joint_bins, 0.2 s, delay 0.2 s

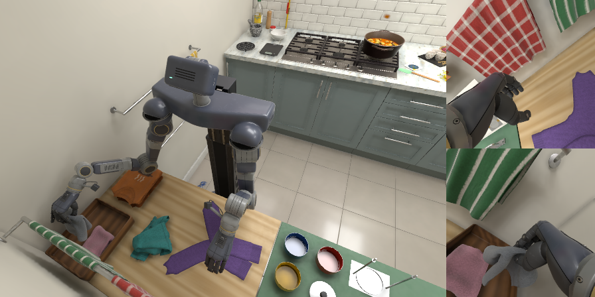R joints 50 32 -19 88 40 -63 -29, 584 -428 976, 42 0 -91, 91 1 42, 5, tips 11 28 124, 23 46 124, 3 49 126, -12 47 122, -28 88 110. L joints 26 15 -13 128 15 -96 -7, 445 239 994, 17 -1 -98, -98 6 -17, 47, tips 15 -16 125, 21 -78 125, 4 -78 125, -13 -78 122, -27 -80 109. Torso joints 602. Base. Camera 635 423 1899, -58 -33 -75, -44 90 -6

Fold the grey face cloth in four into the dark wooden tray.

123 134 128 109 132 142 121 0 128 128 128 128 128 128 128 128 128 128 128 128 128 128 128 128 128 128 128 128 128 128 125 128 128 128 128 128 128 128 128 128 128 128 128 128 128 128 128 128 128 128
